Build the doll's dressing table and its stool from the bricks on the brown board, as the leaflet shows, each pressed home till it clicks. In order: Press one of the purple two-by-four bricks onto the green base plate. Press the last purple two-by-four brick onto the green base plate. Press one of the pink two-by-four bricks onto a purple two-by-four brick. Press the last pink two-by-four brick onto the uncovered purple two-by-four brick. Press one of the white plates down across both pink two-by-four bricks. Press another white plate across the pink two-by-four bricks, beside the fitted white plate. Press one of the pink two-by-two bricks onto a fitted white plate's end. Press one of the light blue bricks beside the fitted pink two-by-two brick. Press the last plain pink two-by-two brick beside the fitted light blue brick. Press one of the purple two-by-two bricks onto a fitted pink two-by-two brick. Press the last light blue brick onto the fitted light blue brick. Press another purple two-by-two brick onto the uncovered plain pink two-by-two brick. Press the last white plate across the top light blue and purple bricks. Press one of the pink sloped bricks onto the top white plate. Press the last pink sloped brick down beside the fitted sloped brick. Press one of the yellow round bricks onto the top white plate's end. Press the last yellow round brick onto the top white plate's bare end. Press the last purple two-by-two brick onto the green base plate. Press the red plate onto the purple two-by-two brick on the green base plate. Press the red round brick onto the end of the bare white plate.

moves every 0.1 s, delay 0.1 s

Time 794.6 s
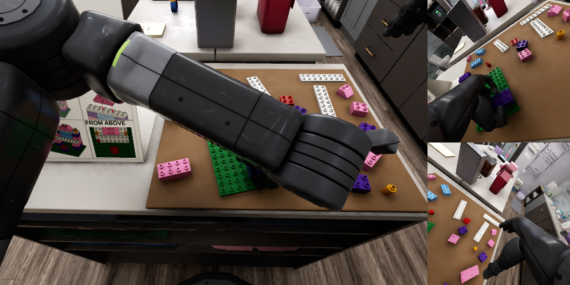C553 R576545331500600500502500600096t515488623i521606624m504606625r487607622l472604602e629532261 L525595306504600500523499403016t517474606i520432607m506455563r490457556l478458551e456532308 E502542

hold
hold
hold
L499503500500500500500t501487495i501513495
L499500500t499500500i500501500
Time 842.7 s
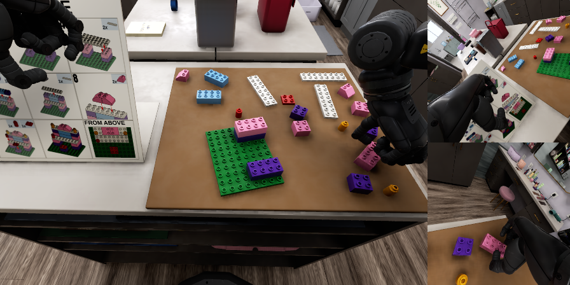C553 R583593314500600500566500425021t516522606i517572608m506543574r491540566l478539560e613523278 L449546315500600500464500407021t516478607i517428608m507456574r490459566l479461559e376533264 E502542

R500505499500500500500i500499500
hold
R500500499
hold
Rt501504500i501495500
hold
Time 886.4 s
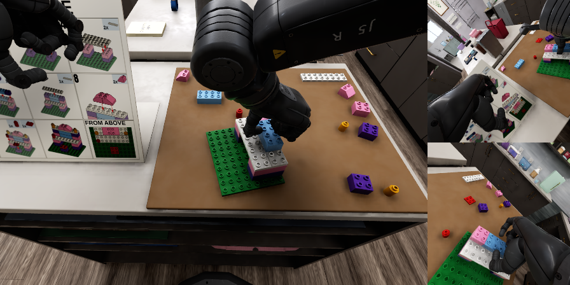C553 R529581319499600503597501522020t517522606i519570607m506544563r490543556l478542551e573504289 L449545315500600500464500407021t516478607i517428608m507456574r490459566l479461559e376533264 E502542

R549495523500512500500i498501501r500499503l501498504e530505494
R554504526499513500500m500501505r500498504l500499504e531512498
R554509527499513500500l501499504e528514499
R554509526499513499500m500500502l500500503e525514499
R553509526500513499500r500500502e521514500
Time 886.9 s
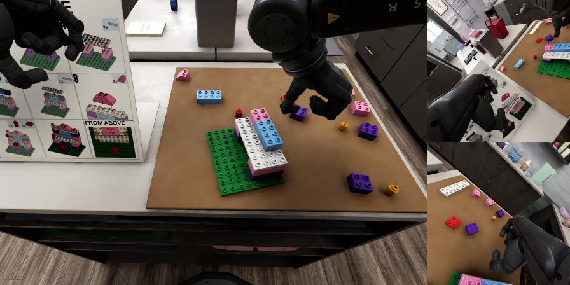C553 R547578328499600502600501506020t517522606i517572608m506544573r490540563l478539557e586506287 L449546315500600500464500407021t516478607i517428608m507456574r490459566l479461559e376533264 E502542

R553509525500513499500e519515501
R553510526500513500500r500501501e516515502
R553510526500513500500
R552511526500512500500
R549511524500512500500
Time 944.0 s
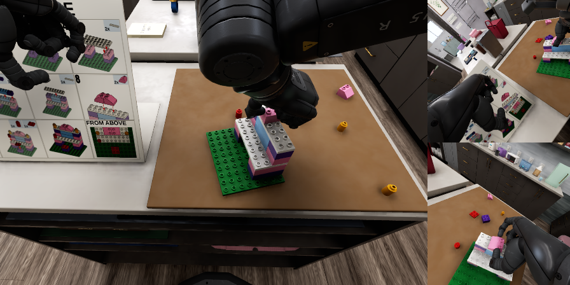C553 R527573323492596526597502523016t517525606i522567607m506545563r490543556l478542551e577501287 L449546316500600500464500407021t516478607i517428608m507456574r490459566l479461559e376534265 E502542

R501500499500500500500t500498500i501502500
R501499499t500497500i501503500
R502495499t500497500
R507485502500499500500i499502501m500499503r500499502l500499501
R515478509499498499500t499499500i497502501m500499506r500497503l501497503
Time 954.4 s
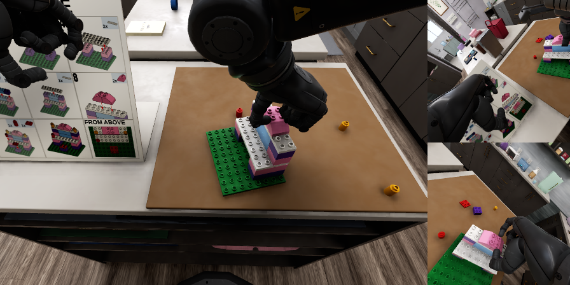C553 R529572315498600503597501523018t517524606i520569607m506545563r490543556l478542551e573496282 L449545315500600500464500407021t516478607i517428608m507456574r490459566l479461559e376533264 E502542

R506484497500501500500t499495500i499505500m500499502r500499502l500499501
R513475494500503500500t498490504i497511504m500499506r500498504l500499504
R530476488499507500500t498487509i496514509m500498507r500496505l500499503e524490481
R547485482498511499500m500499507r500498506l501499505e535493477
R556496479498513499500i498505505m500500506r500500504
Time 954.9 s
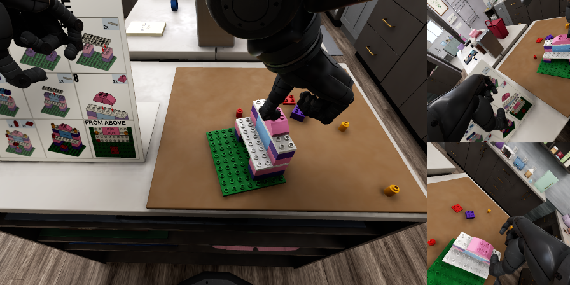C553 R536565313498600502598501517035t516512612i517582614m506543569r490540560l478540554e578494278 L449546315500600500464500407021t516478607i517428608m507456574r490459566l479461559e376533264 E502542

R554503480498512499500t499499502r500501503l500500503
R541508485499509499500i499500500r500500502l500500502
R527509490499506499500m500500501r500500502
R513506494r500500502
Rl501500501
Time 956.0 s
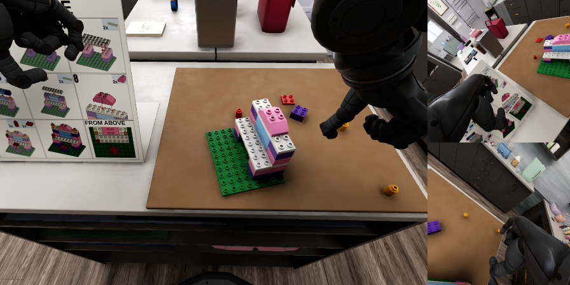C553 R556567306500600500600500501039t515510616i515584616m506543574r490541566l479539560e596496270 L449546315500600500464500407021t516478607i517428608m507456574r490459566l479461559e376533264 E502542

Rt497483507i505515507m499537547
Rt500484503i506511503m501558537
Rt501491500i505506500m502543518
Rt501495499i504504499m502528502
Rm500512499
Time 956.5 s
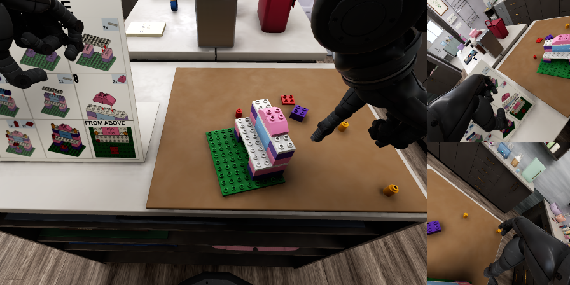C553 R556567306500600500600500501094t515490623i522603625m506595627r490541566l478539560e596496270 L449546315500600500464500407021t516478607i517428608m507456574r490459566l479461559e376533264 E502542

Rm500507499
hold
hold
R506496497500501500500t500511502i500495501m500495500
R513495495500503500500t500517502i500489501m500489500e508499491
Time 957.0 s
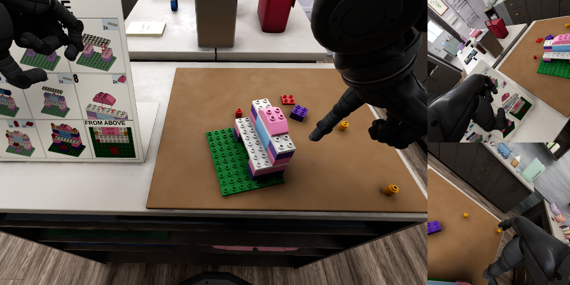C553 R556567306500600500600500501096t515488623i524606624m506606626r490541566l478539560e596496270 L449546315500600500464500407021t516478607i517428608m507456574r490459566l479461559e376533264 E502542

R525503490500506500500t500516501i500488501m500489500e518504487
R536516486500508500500t500511500i500489500m500489500e526511487
R543527484500509500500t500510500i500489500m500488500e538525491
R544531484500510499500t500513500i500489500m500488500e542533493
R541532484500509499500t500514500i500489500m500488500e537534492
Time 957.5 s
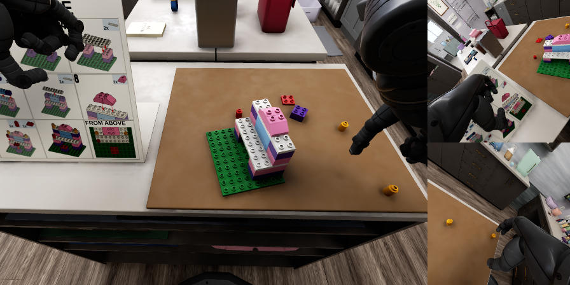C553 R570573301499600500599501490063t515509625i524587626m506588626r490541566l478539560e606500265 L449546315500600500464500407021t516478607i517428608m507456574r490459566l479461559e376534264 E502542

R536530486500508499500t500511500i500489500m500488500e530528489
R525524489500506500500t500509500i500488500m500488500e520519491
R515517493500504500500t500500499i500498499m500498499
R507509496t501512497i499493499m500493498r500500498l500501498
Rt500502500i500495500m500495500r500499500l501500500
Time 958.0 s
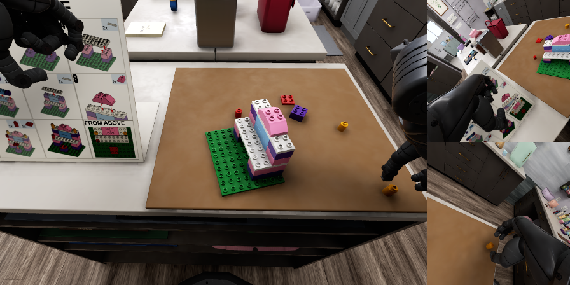C553 R583585296500600500598500479036t515523624i524573625m506574625r490541566l478539560e619512262 L449545315500600500464500407021t516478607i517428608m507456574r490459566l479461559e376533264 E502542

R500500499t501507499i500495500m500495500r500500499l501500499
Rt502517496i499490498m500491498r500500498l500500498
Rt500501500i500499500m500499500r500500501l500500501
Rt499494502m500501501l500500501
hold
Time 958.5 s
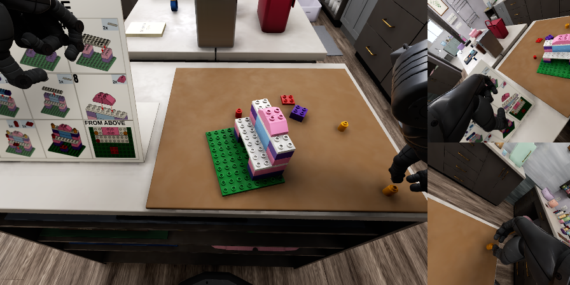C553 R584586296500600500598500479014t516535622i523565625m506565624r490540565l479539559e620513261 L449546315500600500464500407021t516478607i517428608m507456574r490459566l479461559e376533264 E502542

hold
R499499499i500501500
Rt500499500
hold
hold
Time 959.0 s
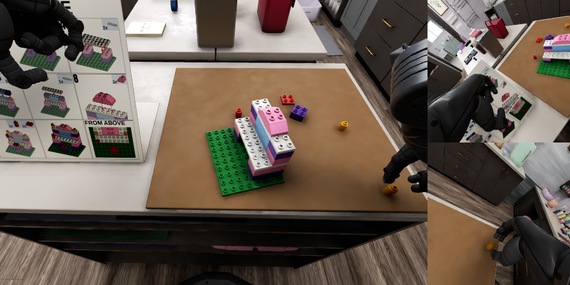C553 R583586296500600500598500479027t515526625i524568625m506568625r490540566l479539559e620513262 L449546315500600500464500407021t516478607i517428608m507456574r490459566l479461559e376533264 E502542

R501504500
R501510500
R501517499500501500500
R501518499t500502500i500498500m500498500
R501514499t501505499i500499500m500498499r500500499
R500506500t500502500i500499500m500498500r500501500
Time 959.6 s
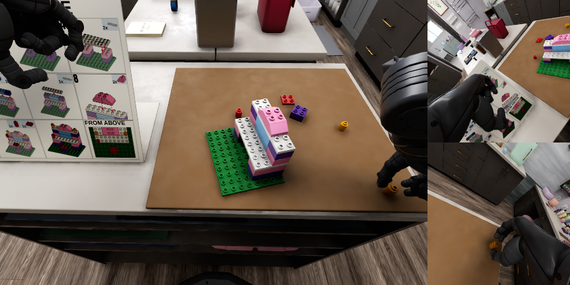C553 R584591296500600500598500478026t515526625i524567625m506568625r490540566l479539559e620515264 L449546315500600500464500407021t516478607i517428608m507456574r490459566l479461559e376533264 E502542

R500501499i500499500r500501500
Rr500500501
hold
R500499499t500503500i500498500m500497500
Rt500506500i500496500m500495500
Ri500496500m500495500r500500499
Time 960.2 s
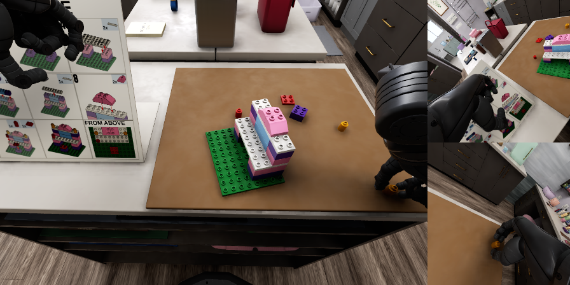C553 R584593296500600500598500478022t515529625i524565625m506565625r490540567l479539559e620516265 L449546315500600500464500407021t516478607i517428608m507456574r490459566l479461559e376533264 E502542

Rt500505500i500495500m500495500
Rt500505500i500495500m500495500
Rt500503500i500495500m500499500
Rt500500499i500495500
Rt500504499i500499500m500497499
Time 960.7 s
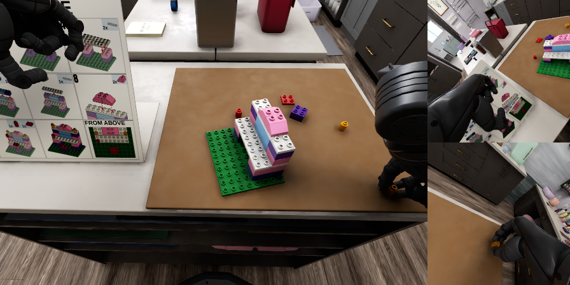C553 R584593296500600500598500478010t515534625i524559626m506560626r490540566l479539559e620516265 L449546315500600500464500407021t516478607i517428608m507456574r490459566l479461559e376533264 E502542

Rt501510497i499498499m500494498r500500499l500500499
Rt501514496i499497498m500493497r500500497l501500497
Ri499496498
Rt501511497i499495498r500500497l501501497
Rr500500497l501500497
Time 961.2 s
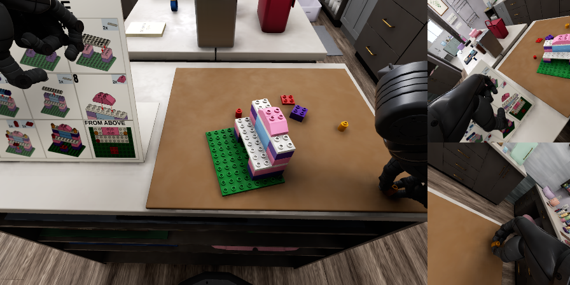C553 R584593296500600500598500478008t515536624i524558625m507559626r490540564l479539557e620516265 L449546315500600500464500407021t516478607i517428608m507456574r490459566l479461559e376533264 E502542

hold
Rr500500497l500500498
hold
R500498499r500501497l500501498
R500497499
R497491500
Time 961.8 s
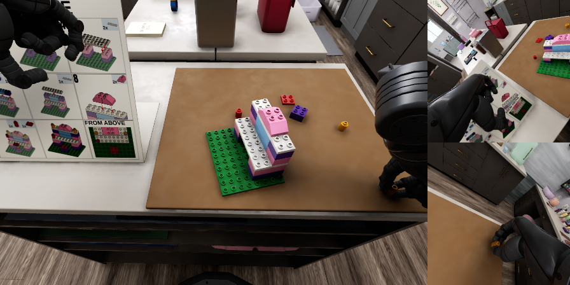C553 R584593296500600500598500478008t515536625i524558625m507559626r490540559l479540553e620516265 L449546315500600500464500407021t516478607i517428608m507456574r490459566l479461559e376533264 E502542

R492482500r499501498l500501499
R481475502e484481504
R470472504e474475511
R460472506501501500500
R456474507r500502499l500501499
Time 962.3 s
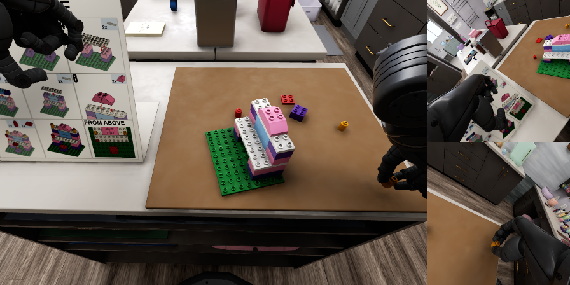C553 R577585297500600500598500478008t515536625i524558625m507559626r490541557l479541551e614510266 L449545315500600500464500407021t516478607i517428608m507456574r490459566l479461559e376533264 E502542

R455477506t500513496m499493497
R456477507t500514495i499494498m499492497e460481517
R456477506t501515495i499493498e460482514
R456477506500501501500t501515495e460484512
R455477506t500512496i499494498e460486511
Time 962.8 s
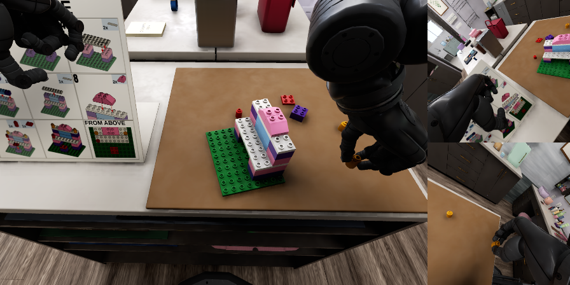C553 R556574300501600501597500477007t515536624i524558625m506559626r490543556l478542551e596500274 L449546315500600500464500407021t516478607i517428608m507456574r490459566l479461559e376533264 E502542

R456478507t500514495m500491496e460488510
R457481507t500512496m500492496e460491509
R458486506500501501500t500511497i499496499m500493497
R466495505t500512496i499495498m500492496
R480505503t500510497i499496499m500493497
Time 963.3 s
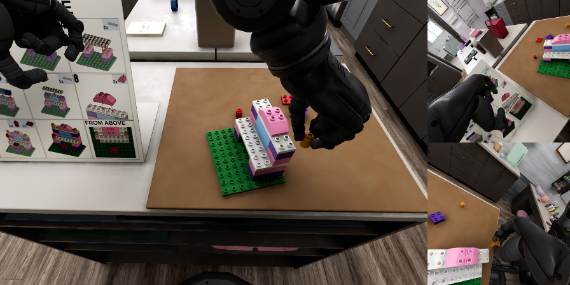C553 R535564304500600500597500476007t515536625i524557625m506559626r490543556l478542551e577494279 L449546315500600500464500407021t516478607i517428608m507456574r490459566l479461559e376533264 E502542

R492509501t500511496
R500506499501500500500
hold
hold
R500499499
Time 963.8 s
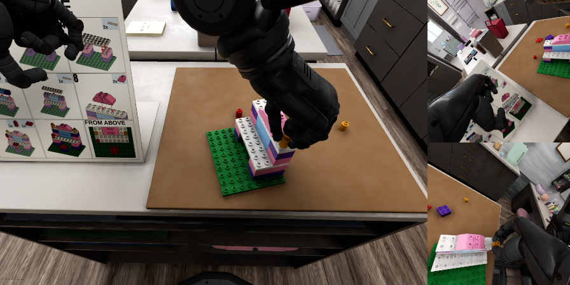C553 R529566304500600501597500475007t515536624i524557625m506559626r490543556l478542551e571495281 L449545315500600500464500407021t516478607i517428608m507456574r490459566l479461559e376533264 E502542

hold
R501502500
R501504501499500500500
R501505501
R501503500500499500500
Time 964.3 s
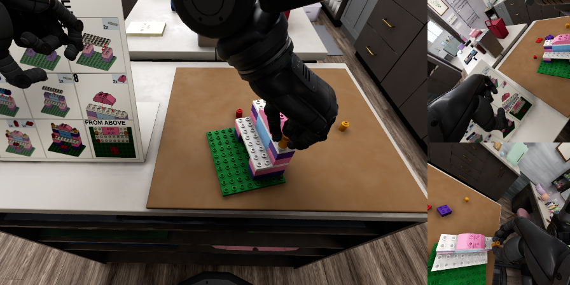C553 R529567305500600500597500475007t515536624i524557625m506559626r490543556l478542551e571496282 L449545315500600500464500407021t516478607i517428608m507456574r490459566l479461559e376533264 E502542

R501502499500492500500
R501501498500485500500
R501502499500480500500t501513496i498495498m500492497
R500502499501479501500t500511497m500493497e505498497
R500502499500478501500t500512496m500492497
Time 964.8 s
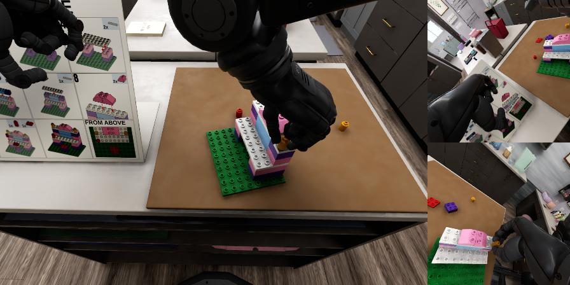C553 R529569305500600500600500491007t515536624i524557625m506559626r490543556l478542551e572496283 L449545315500600500464500407021t516478607i517428608m507456574r490459566l479461559e376533264 E502542

R500501499500480500500t501514496i499494498
R501501499500487500500t501515495m499491496
hold
R501500499
hold
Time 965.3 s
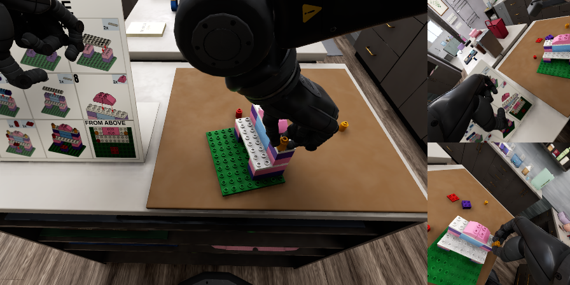C553 R529569305500600500599500517007t515536624i524557625m506559626r490543556l478542551e575496282 L449546315500600500464500407021t516478607i517428608m507456574r490459566l479461559e376533264 E502542

hold
R501503499
R501505499
R501505499500500500500
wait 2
R501502499t500507498i499497499m500496499
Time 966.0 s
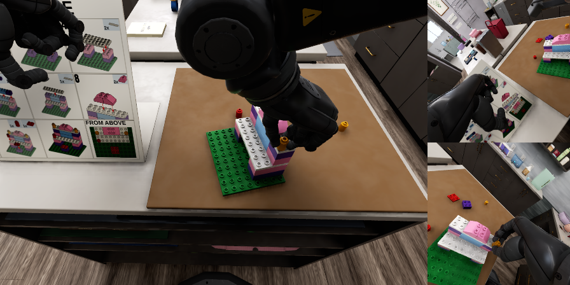C553 R529570305500600500598500517006t515536624i524557625m506559625r490543556l478542551e575497282 L449546315500600500464500407021t516478607i517428608m507456574r490459566l479461559e376533265 E502542

R500500499t500500501i500500501m500499500
R500499499t500499500i500501500m500501500
Rt500499500i500502500m500502500
R501497499t500498499i500502499
R501494499t500497500i500503500m500503500
R501490499t500491500i500509500m500508500r500498504l500498503
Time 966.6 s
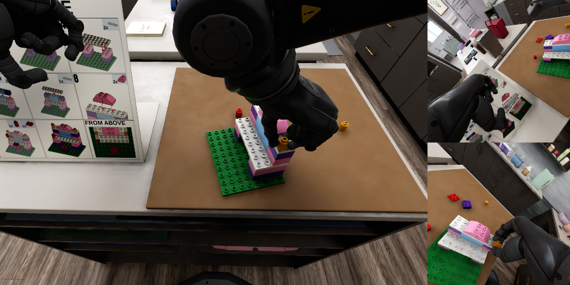C553 R529569305500600500598500517012t515534625i524560625m506562626r490543556l478542551e574496282 L449546315500600500464500407021t516478607i517428608m507456574r490459566l479461559e376533264 E502542

R502486499i500508500m500509499r500499504
R506480502i500505500m500505500r500498507l501498506
R513477507500499500500m501500500l500500504e513494489
R528486516500498500500r500500504l500500503
R541500524500497500500r500500502l500500502
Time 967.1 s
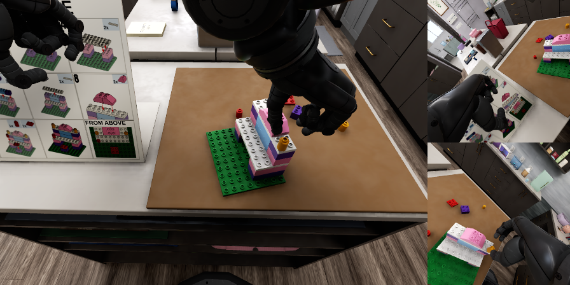C553 R532561307500600500598500518027t515526625i524568625m506569626r490541563l478540556e577495279 L449546315500600500464500407021t516478607i517428608m507456574r490459566l479461559e376533264 E502542

R549514529500496500500r500500502
R550520530500496500500l501500502
R550522530501496500500r500500502e536521498
R549522529501496500500r500499501e533520496
R548522528501496500500l500499501e531520495
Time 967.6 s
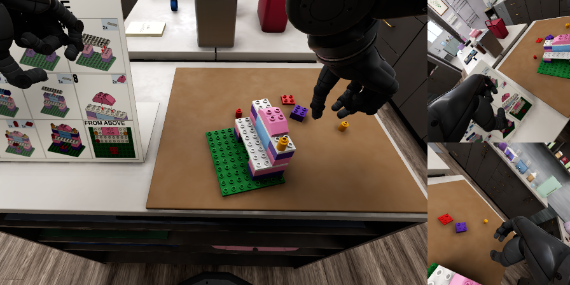C553 R554569321499600500597501524027t515525625i524568625m507568626r490541566l479540559e595503278 L449546315500600500464500407021t516478607i517428608m507456574r490459566l479461559e376533264 E502542

R547524528501496500500e528523497
R544527527501496499500e524522498
R539528524500497499500
R526526515500498500500
R513522507501499500500
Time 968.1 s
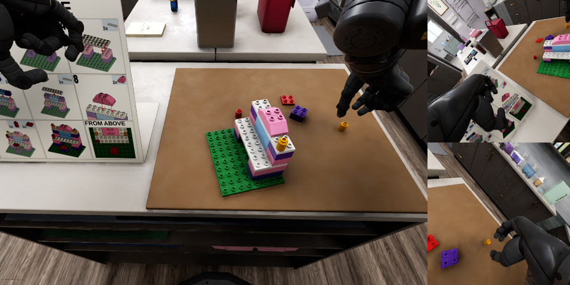C553 R574581334500600499596501530027t515525625i524568625m507568626r490540566l478539560e607513277 L449546315500600500464500407021t516478607i517428608m507456574r490459566l479461559e376534264 E502542

R504513502
hold
hold
hold
R500504499
R500510500
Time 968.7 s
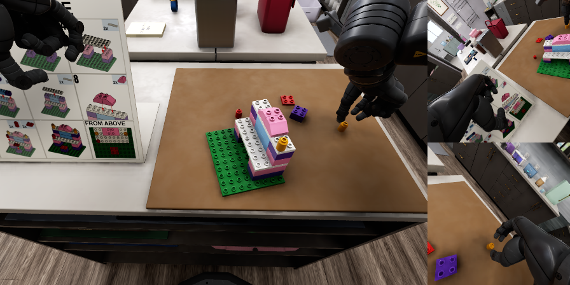C553 R576586336500600500595500530027t515525625i524568625m507568626r490540566l478539560e609516278 L449546315500600500464500407021t516478607i517428608m507456574r490459566l479461559e376534264 E502542

R500516500
R500517499t500502500m500499500
R500513499t500506499i499497500m500497499l501500499
R500506499t500502500i500498500m500498500l501500500
R501501499
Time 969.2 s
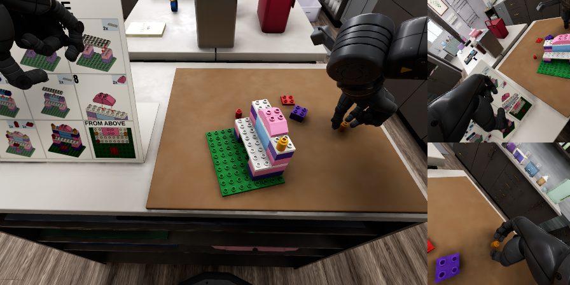C553 R576593336500600500595500530024t515527625i524567625m507567625r490540566l479539560e609519280 L449546315500600500464500407021t516478607i517428608m507456574r490459566l479461559e376534264 E502542

hold
Rt500505500i500495500m500495500
Rm500494500
Rt500505500i500495500m500494500
Rt500505500i500494500m500494500
Rt500505500i500495500m500494500
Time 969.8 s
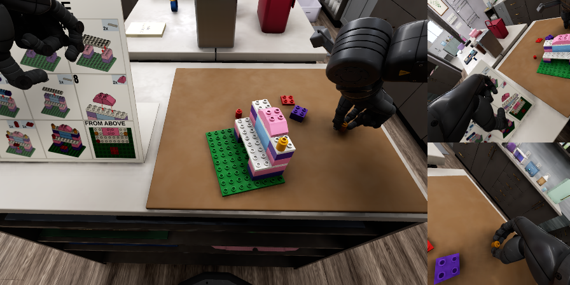C553 R576593336500600500595500530013t515533625i524561625m507560626r490540566l479539560e609520280 L449546315500600500464500407021t516478607i517428608m507456574r490459566l479461559e376534264 E502542

Rt500500499i500494500m500499500
Rt500505498i499498499m499497498
Rt501511497i499496498m499495497r500501498l500501498
Rt501516496i498496498m499493497r500500497l500500497
Rt501512497m500495498
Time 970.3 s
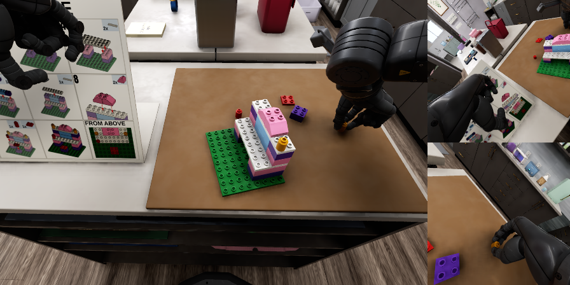C553 R576593336500600500595500530009t515534624i524557626m506558626r490540566l479539559e609520280 L449546315500600500464500407021t516478607i517428608m507456574r490459566l479461559e376534264 E502542

R500499499i499495498m500494497r500500497l501500497
Rr500500497
Rt500510497l501501498
Rr500500497l500500498
hold
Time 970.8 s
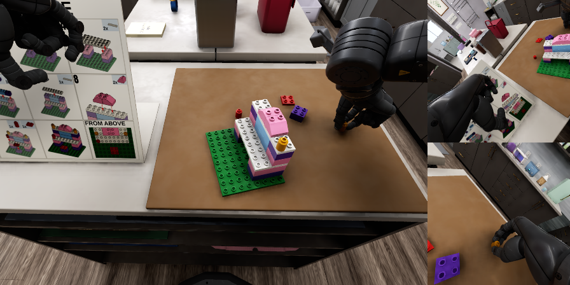C553 R576593336500600500595500530008t515535625i524558625m506558626r490540561l479540555e609520280 L449546315500600500464500407021t516478607i517428608m507456574r490459566l479461559e376534264 E502542

Rr500501497l500500498
R500498499
R499495499
R495486500500499500500r499501499l500501499
R489477501500498500500
R478470502500497500500e484484503
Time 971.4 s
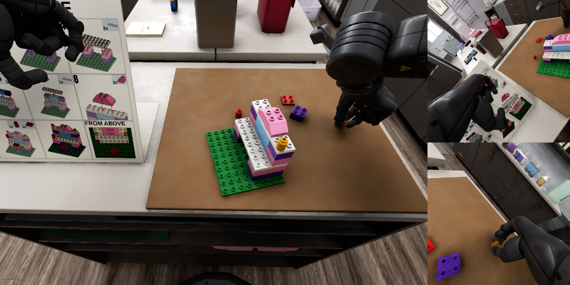C553 R575590336500600500595500531008t515535625i524557625m506558626r490541557l479540552e609519280 L449546315500600500464500407021t516478607i517428608m507456574r490459566l479461559e376534264 E502542

R468468502500496499500m500494498r500501499l500501499e476481507
R461468503500495500500e472481509
R459470503500495500500e472483509
R458472503500494500500
R459473502500494500500
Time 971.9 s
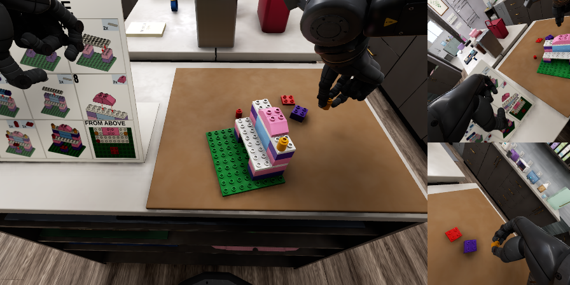C553 R559576337500600500593500537008t515535625i524558625m507558626r490542556l478542551e599510282 L449546315500600500464500407021t516478607i517428608m507456574r490459566l479461559e376533264 E502542

R458474501500494500500
R457476499501493501500
R454481495501492501500
R455486491501491500500e470489504
R457493487500490500500e471491504
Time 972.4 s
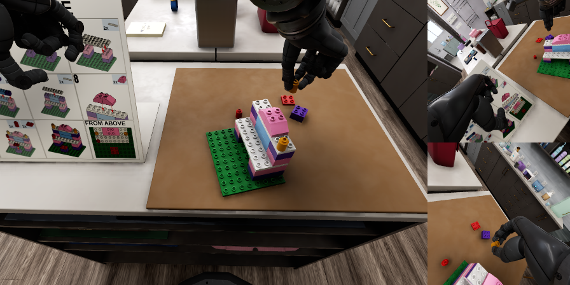C553 R538566337500600501588500548008t515535625i524558625m507558626r490542556l478542551e585505286 L449546315500600500464500407021t516478607i517428608m507456574r490459566l479461559e376533264 E502542

R461498486500490500500e475494503
R471505488500493501500
R482508492500495501500
R492506496
hold
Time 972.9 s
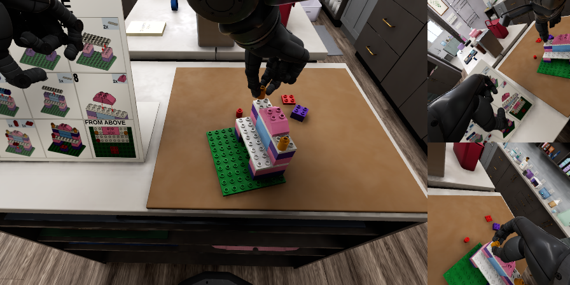C553 R523566332500600501581500559008t515535625i524558625m507558626r490542556l478542551e574502287 L449545315500600500464500407021t516478607i517428608m507456574r490459566l479461559e376533264 E502542

hold
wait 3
R502499499
hold
hold
hold
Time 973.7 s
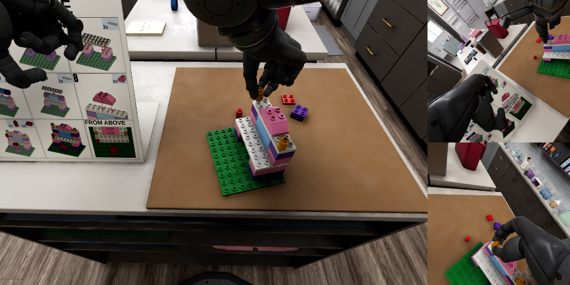C553 R523567332500600500581500559008t515535625i524558625m507558626r490542556l478542551e574503288 L449545315500600500464500407021t516478607i517428608m507456574r490459566l479461559e376533264 E502542

R502500499
R502502499500500501500
R502504499
R501504499500499501500
R501502499501492500500
R501501499500485500500
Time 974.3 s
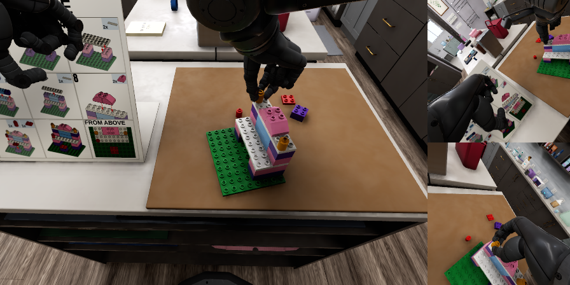C553 R523568332499600500580501559008t515535625i524557625m507558626r490542556l478542551e575503288 L449545315500600500464500407021t516478607i517428608m507456574r490459566l479461559e376533264 E502542

R501501499500480500500t501511496m499492496r500501499
R501502499500479500500t501513496i499494498
R501503498500479500500t501514495i498493498m499491496
R501503498500480500500
R501503498500486500500
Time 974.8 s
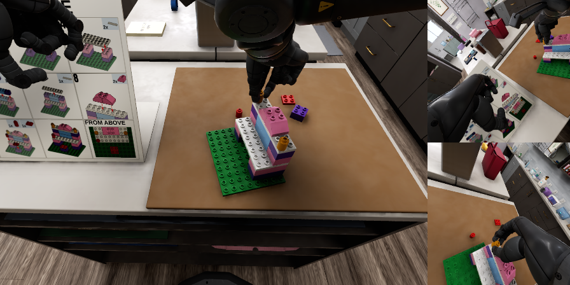C553 R523568332499600501558500582007t515536624i524558625m506558625r490543556l478542551e582505287 L449545315500600500464500407021t516478607i517428608m507456574r490459566l479461559e376533264 E502542

hold
hold
R501503498499500500500
hold
R501501498
R501497498
